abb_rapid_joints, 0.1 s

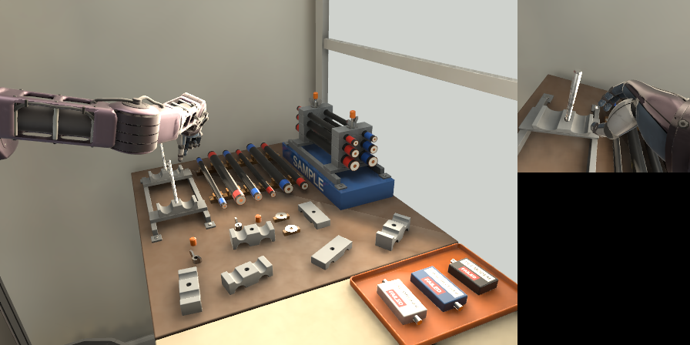R joints 73 9 -91 71 100 -47 -14, 481 149 88, -28 11 -96, 33 94 1, 30, tips 13 20 104, 20 62 105, 6 62 105, -8 34 55, -18 33 50. Torso joints 701. Base. Camera 365 -908 529, 28 85 -44, 94 -34 -7
MoveAbsJ [72.9,8.8,-90.6,70.5,100.3,-47.4,-13.5], vmax, fine, tool0;
g_MoveTo 29.7;
Set_thumb [12.8,19.5,104.0];
Set_index [19.9,61.9,104.8];
Set_middle [5.6,61.8,104.9];
Set_ring [-8.2,34.0,55.0];
Set_little [-18.2,33.1,49.6];
Set_torso [700.8];
Set_base [0.0,0.0,0.0];

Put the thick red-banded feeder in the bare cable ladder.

MoveAbsJ [76.3,10.0,-95.3,73.2,92.9,-39.9,1.3], vmax, fine, tool0;
g_MoveTo 34.9;
Set_thumb [12.9,15.4,104.7];
Set_index [20.4,63.0,105.1];
Set_middle [5.5,62.8,105.5];
Set_ring [-8.1,34.0,55.7];
Set_little [-17.9,33.5,49.5];
Set_base [0.2,-0.1,0.0];
